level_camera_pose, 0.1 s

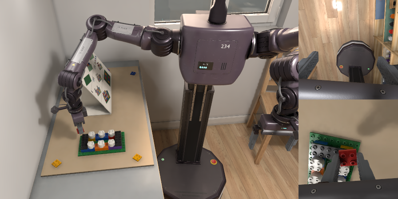R -329 839 830, 0 100 0, -41 0 91, 31. L 400 617 534, 0 100 0, -100 0 6, 110. Base. Camera 1730, 0 62 78, 100 0 0
R418710458500600500459500591031 L600654384500600500400500506110 B500500500

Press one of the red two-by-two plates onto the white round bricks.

R424710458500600500472500596000
